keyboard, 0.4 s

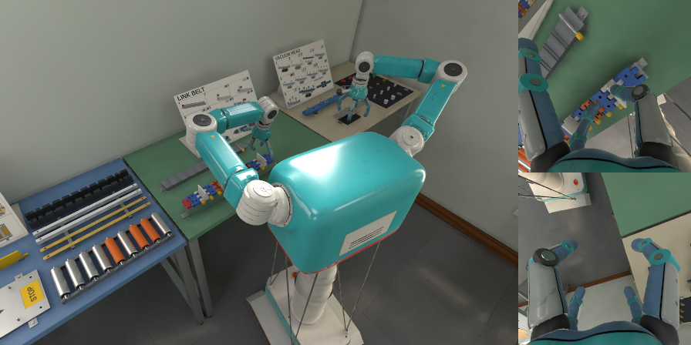R 418 702 1109, 2 100 0, 44 -1 90, 96, tips 0 -55 123, 55 0 123, 0 54 123, -55 0 123. L 13 816 1001, -14 98 16, 76 0 66, 27, tips 0 20 123, 96 0 108, 0 -21 123, -96 0 108. Base. Camera 951, 2 70 72, 100 -2 0

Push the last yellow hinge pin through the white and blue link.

L> a41 f17 w73 x1
